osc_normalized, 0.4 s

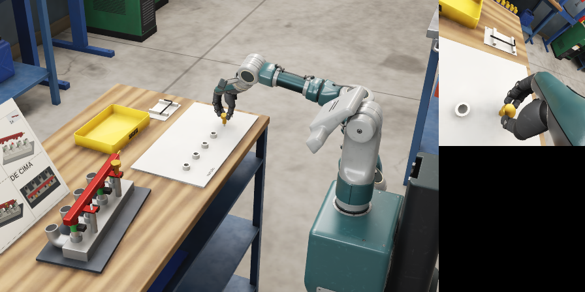R 565 -572 55, 0 0 -100, 89 -46 0, 18, tips 16 30 124, 24 62 125, 6 64 125, -10 40 60, -21 40 54. Base. Camera -80 1056 1053, 32 -78 -54, -92 -38 1

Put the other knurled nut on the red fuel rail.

[0.049, 0.403, 0.198, -0.007, -0.007, 0.203, 0.93, 0.000, 0.000, 0.000, 0.000, 0.000, 0.000, 0.000, 0.000, 0.000, 0.000, 0.002, -0.008, -0.004, 0.007, -0.019, 0.000, 0.000, 0.000]
